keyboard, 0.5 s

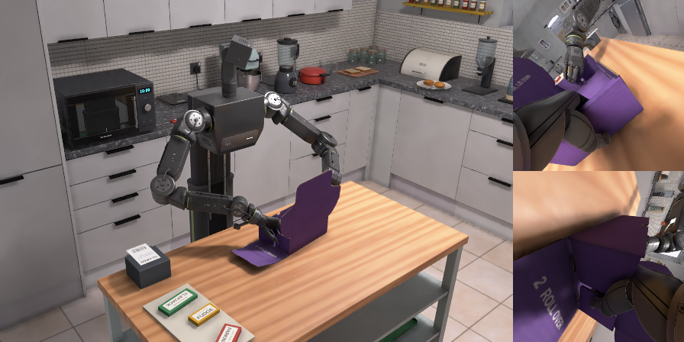R 97 1069 1660, 50 57 -65, 71 14 68, 0, tips 12 33 104, 17 43 106, 2 41 105, -10 40 101, -24 39 92. L 230 1082 1835, -6 100 -5, 70 8 71, 22, tips 13 -25 104, 18 -59 105, 3 -59 105, -10 -59 102, -24 -57 92. Base. Camera 1107, 1 42 91, 100 -1 0

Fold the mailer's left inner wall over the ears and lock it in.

L> d4 f1 w4 k2 j3 x22 thumb 1 -8 -2 index -1 6 -1 middle 1 5 -1 ring 0 1 0 little 1 2 -1
